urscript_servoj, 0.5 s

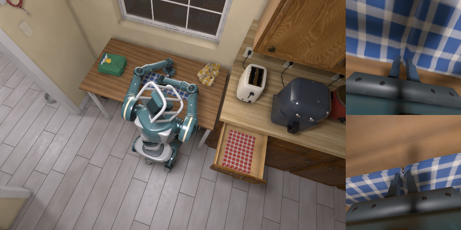R joints 94 -11 -107 73 -93 72 -94, 447 135 816, 19 0 -98, 1 100 1, 16. L joints 90 16 -105 54 -79 81 -143, 586 137 814, -6 0 -100, -1 100 0, 16. Torso joints 313. Base. Camera -411 -260 2278, 40 14 -91, 36 -93 2
servoj([1.6323, -0.1984, -1.8751, 1.2704, -1.6148, 1.2635, -1.6397]) # right
rq_move(218) # right
servoj([1.5686, 0.2859, -1.8346, 0.9484, -1.3768, 1.4060, -2.4955]) # left
rq_move(218) # left
set_torso([0.313])
set_base([0.000, 0.000, 0.0000])

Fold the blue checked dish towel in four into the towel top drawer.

servoj([1.6290, -0.1993, -1.8805, 1.2708, -1.6200, 1.2591, -1.6349]) # right
rq_move(239) # right
servoj([1.5597, 0.2858, -1.8346, 0.9431, -1.3766, 1.3989, -2.5007]) # left
rq_move(243) # left
set_base([0.000, 0.000, -0.0004])
